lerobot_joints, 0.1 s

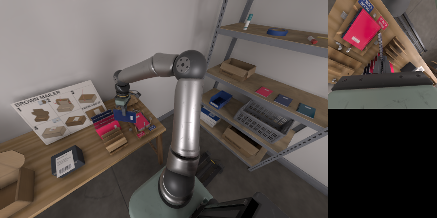R joints 52 34 66 106 -19 62 -29, 500 24 984, -7 23 -97, -74 64 20, 4. Torso joints 478. Base. Camera -4 102 1490, 55 -42 -72, -60 -80 0
{"j1.pos": 52.1, "j2.pos": 34.1, "j3.pos": 65.6, "j4.pos": 105.6, "j5.pos": -19.3, "j6.pos": 62.3, "j7.pos": -29.3, "grip.pos": 3, "t1.pos": 477.7, "forward.pos": 0.0, "left.pos": 0.0, "turn_left.pos": 0.0}

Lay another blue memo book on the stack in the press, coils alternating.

{"j1.pos": 56.3, "j2.pos": 35.2, "j3.pos": 64.2, "j4.pos": 105.2, "j5.pos": -13.5, "j6.pos": 61.9, "j7.pos": -22.3, "grip.pos": 0, "t1.pos": 477.9, "forward.pos": 0.0, "left.pos": 0.1, "turn_left.pos": 0.0}
